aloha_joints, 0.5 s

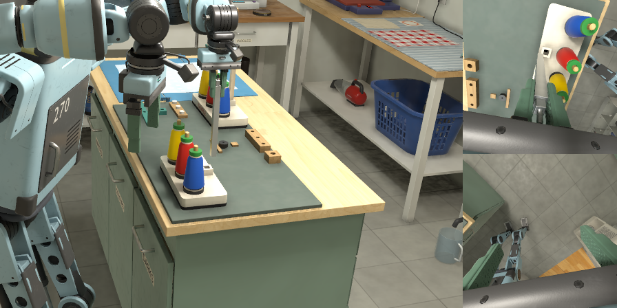R joints -10 130 31 92 -52 94 -159, 400 -408 432, 0 0 -100, 0 -100 0, 110. L joints 115 48 -91 107 -77 97 -1, 424 228 293, 0 1 -100, -88 -47 -1, 16. Torso joints 511. Base. Camera 714 -1513 936, -12 90 -42, 98 17 8
[2.000, 0.829, -1.585, 1.876, -1.349, 1.699, -0.020, 0.14, -0.169, 2.271, 0.546, 1.611, -0.910, 1.647, -2.768, 1.00, 0.511, 0.000, 0.000, 0.000]

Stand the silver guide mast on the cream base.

[1.985, 0.817, -1.583, 1.923, -1.347, 1.677, 0.038, 0.00, -0.169, 2.271, 0.546, 1.611, -0.910, 1.647, -2.768, 1.00, 0.511, 0.000, 0.000, 0.000]
